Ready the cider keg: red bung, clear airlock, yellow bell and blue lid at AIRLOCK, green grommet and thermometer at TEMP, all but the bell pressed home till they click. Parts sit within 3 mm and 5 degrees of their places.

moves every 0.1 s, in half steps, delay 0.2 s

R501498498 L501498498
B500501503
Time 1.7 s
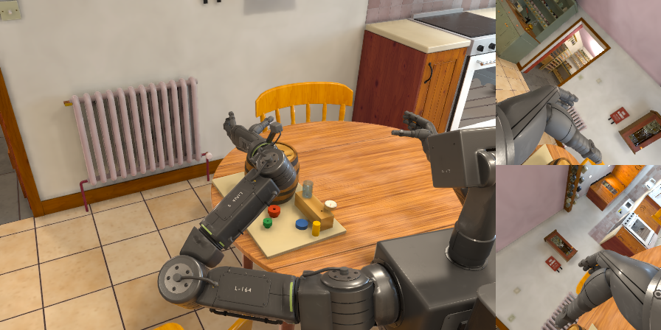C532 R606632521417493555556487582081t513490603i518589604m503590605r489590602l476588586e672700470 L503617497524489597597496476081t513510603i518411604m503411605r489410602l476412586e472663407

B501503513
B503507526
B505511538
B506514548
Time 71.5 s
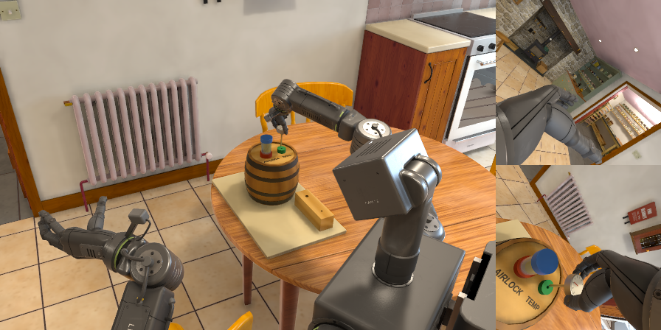C532 R531669584532593516456500590033t513515604i520561605m505561606r491536547l482536542e583638506 L426617406458489590591496542081t513510603i518411604m503411605r489410602l476412586e458663316

R501504498502500494500
R500506500503500490500
R502508501503500490500
R501510498
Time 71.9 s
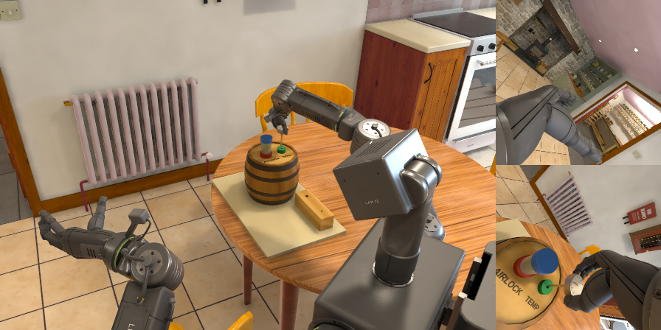C532 R531669585533593516456500590033t513515604i520561605m505561606r491536547l482536542e582638506 L426617406458489590591496542081t513510603i518411604m503411605r489410602l476412586e458663316

R501510498
R502510497
R501510498
hold
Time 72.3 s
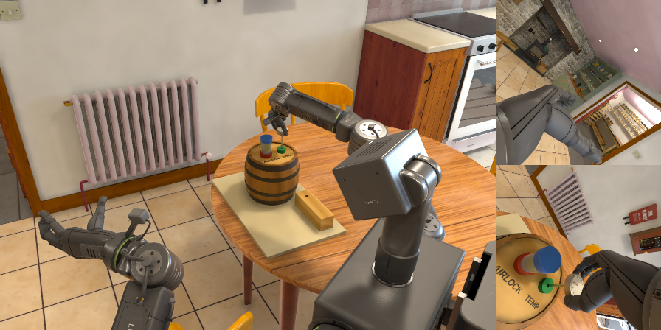C532 R531671585537591517456501590033t513515604i520561605m505561606r491536547l482536542e581639506 L426617406458489590591496542081t513510603i518411604m503411605r489410602l476412586e458663316

hold
hold
R502498497
hold
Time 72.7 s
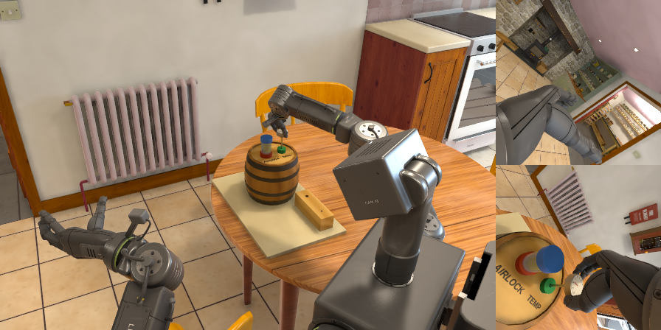C532 R531672585537591517456501590033t513515604i520561605m505561606r491536547l482536542e581639506 L426617406458489590591496542081t513510603i518411604m503411605r489410602l476412586e458663316

hold
hold
R501506498
R501514498
R501526498
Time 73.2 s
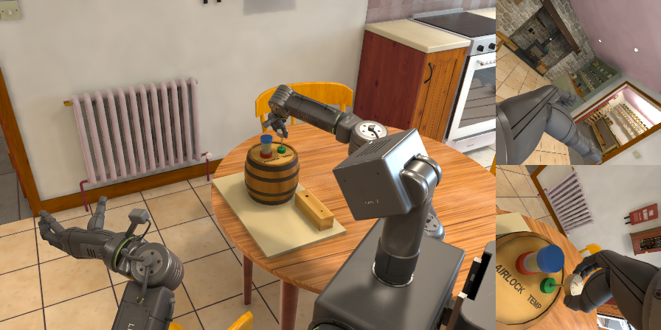C532 R531672585537591517456501590033t513515604i520561605m505561606r491536547l482536542e581639507 L426617406458489590591496542081t513510603i518411604m503411605r489410602l476412586e458663316

R502534497
R502540497
R502540497t501512498i499494499m500494498
R501534498t500504500i500498500m500498500
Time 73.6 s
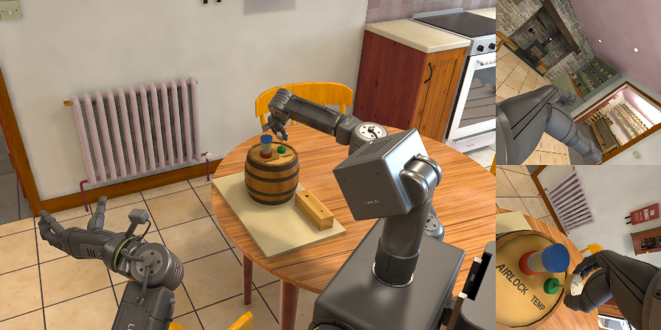C532 R531676585537591517456501590033t513515604i520561605m505561606r491536547l482536542e582641507 L426617406458489590591496542081t513510603i518411604m503411605r489410602l476412586e458663316

R501526498t500499500i500501500m500501500
Rt500499500i500501500
R502504497t500499500i500502500m500502500
R502490497t500498500i500503500m500503500
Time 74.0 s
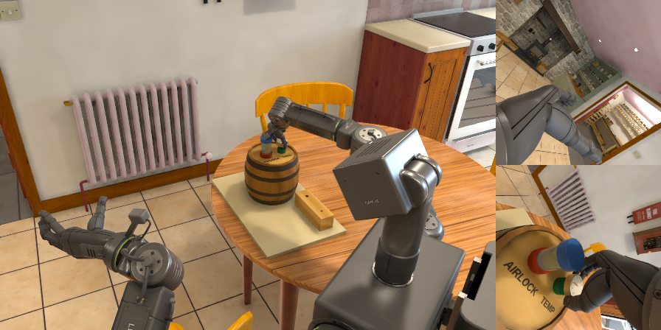C532 R531682585537591517456501590035t513514605i520562605m505561606r491536547l482536542e583643507 L426617406458489590591496542081t513510603i518411604m503411605r489410602l476412586e458663316

R503478495t500496500i500505500m500506500r500499501l500499501
R508466489t500497500l501497502
R515462479t500499500r500500504l500499503
R525470469m500501499r500499503l501498503
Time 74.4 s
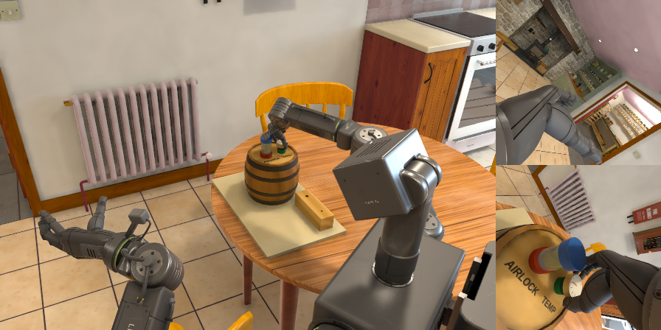C532 R531682585537591517456501590041t513511605i520565605m505565606r491536547l481535543e583643507 L426617406458489590591496542081t513510603i518411604m503411605r489410602l476412586e458663316

R529484462r500499506l500499505e549486500
R524500470t499501500e536492501
R516514482498500499500e519502501
R507520490r500500502l501500501e506510502
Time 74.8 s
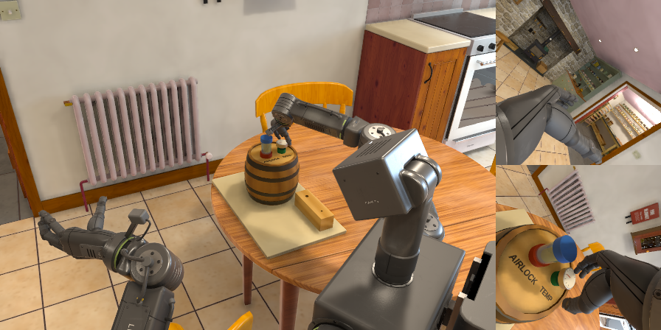C532 R533677582537591518456501590045t513510605i520568605m505568605r491535550l482533546e589641507 L426617406458489590591496542081t513510603i518411604m503411605r489410602l476412586e458663316

R503522495l501500501e502510501
R504524498
R503530500
R503534502
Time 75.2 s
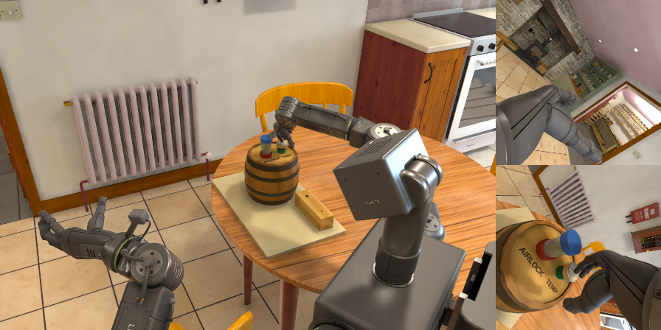C532 R535679579537591518456501590045t512511605i519568605m505568605r491534555l482532549e592642507 L426617406458489590591496542081t513510603i518411604m503411605r489410602l476412586e458663316

R505538503
Ri504498501
hold
Ri505497501
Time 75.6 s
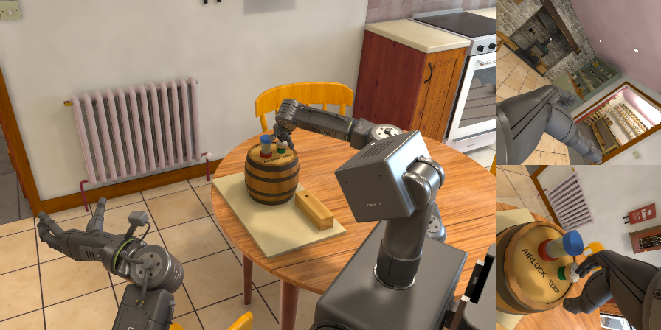C532 R535679578536591520456498590045t512511605i516569604m505568605r491534555l482532550e592642508 L426616405458489590591496542081t513510603i518411604m503411605r489410602l476412586e458664316

Ri506497501
Ri506496502
Ri507496502
R507530505t500496500i505500502m500503500
R505520506i506501501
R505498506i506501501
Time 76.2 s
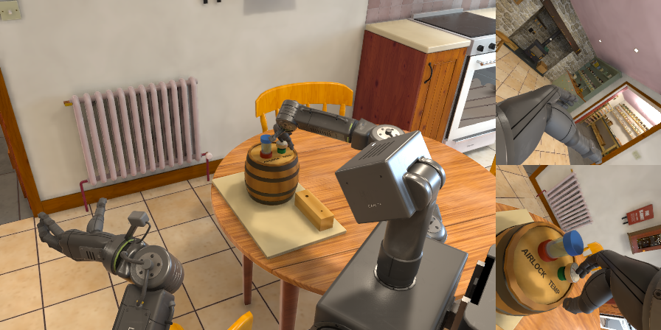C532 R535679578535591521456497590045t512511605i517569605m505568605r491534555l482532550e593643508 L426616405458489590591496542081t513510603i518411604m503411605r489410602l476412586e457664317

R505468506i507501501
R506430502i508501501e489462492
R505390489i505502500e490438486
R517374463i498501499e511424481
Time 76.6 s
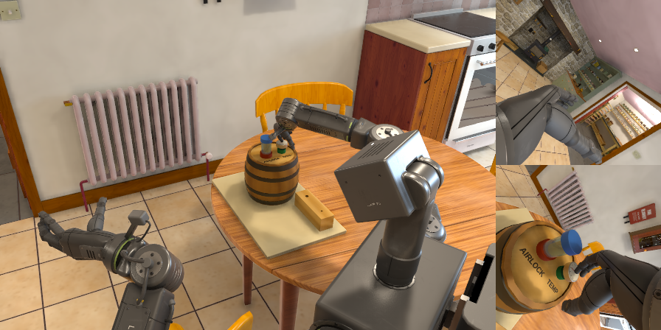C532 R536679579537591519456500590050t512507605i521569606m505571605r491534555l482532550e592642507 L426617406458489590591496542081t513510603i518411604m503411605r489410602l476412586e457664317

R526386428i496501499e542422476
R536416408i495501499e564420469
R539446403e570424464
R537470413i499500500e561436465
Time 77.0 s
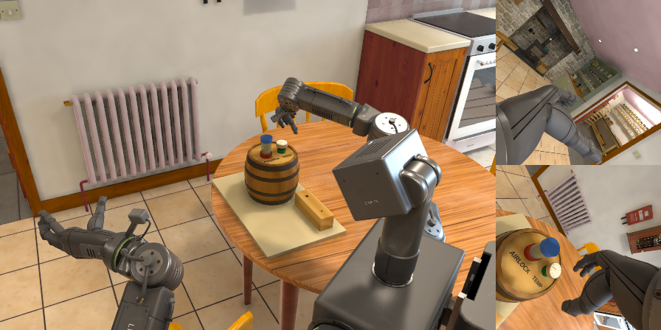C532 R537661574537591518455501590051t512507605i522571605m505571605r491534555l482532550e594632505 L426616406458489590591496542081t513510603i518411604m503411605r489410602l476412586e458664316

R529484432e545454471
R520492455e526472481
Re510484490
hold
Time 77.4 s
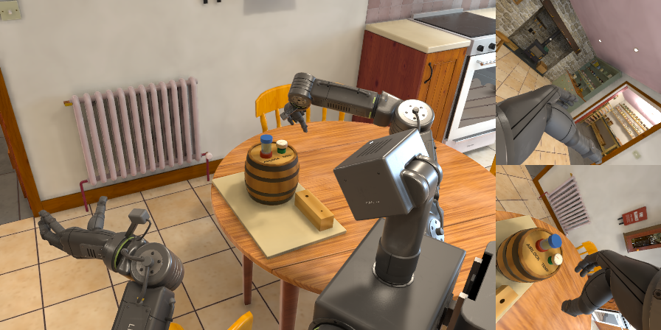C532 R542654561537591518455501589052t512507605i520571605m505571605r491534555l482532550e605621500 L426616406458489590591497542081t513510603i518411604m503411605r489410602l476412586e458663316

hold
R501500496
hold
hold
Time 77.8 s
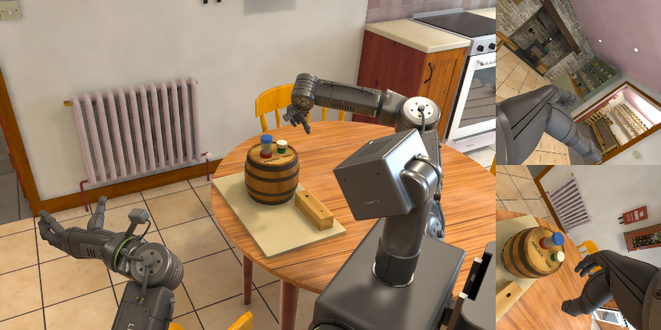C532 R544654558538591517456502590051t512507605i520571605m505571605r491534555l482532550e607619498 L426617406458489590591496542081t513510603i518411604m503411605r489410602l476412586e458663316

hold
hold
hold
hold
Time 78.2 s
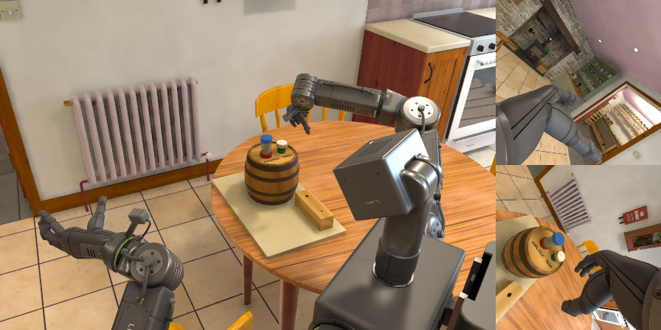C532 R543654558538591517456502590051t512507605i520571605m505571605r491534555l482532550e607619498 L426617406458489590591496542081t513510603i518411604m503411605r489410602l476412586e458663316

hold
hold
hold
hold
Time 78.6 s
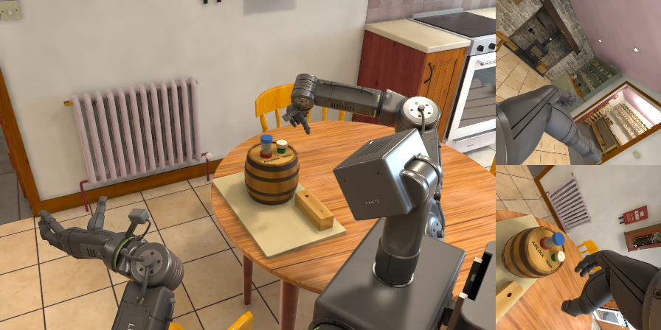C532 R543654558538591517456502590051t512507605i520571605m505571605r491534555l482532550e607619498 L426617406458489590591496542081t513510603i518411604m503411605r489410602l476412586e458663316

done
